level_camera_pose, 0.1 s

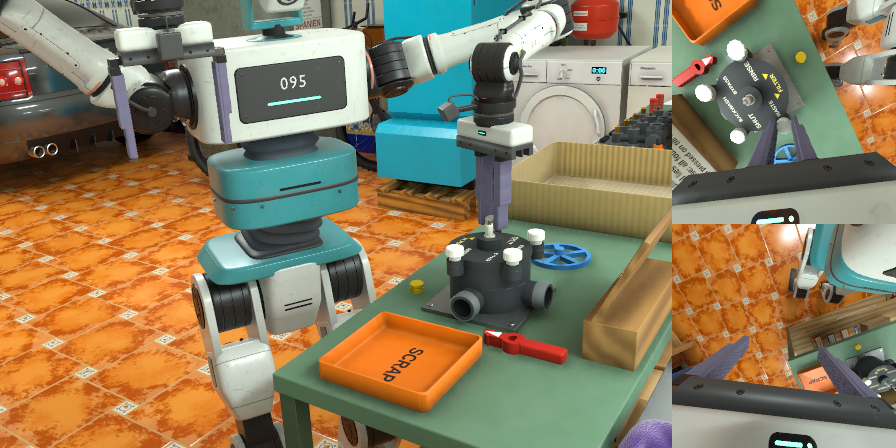R -247 220 1021, 0 100 0, 92 0 40, 128. L 234 412 1119, 0 100 0, -52 0 85, 25. Camera 528, -2 34 94, 100 7 0
R438555505500600500592500540128 L559603530500600500448500585025

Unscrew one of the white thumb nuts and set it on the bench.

L559602530500600500447500584040
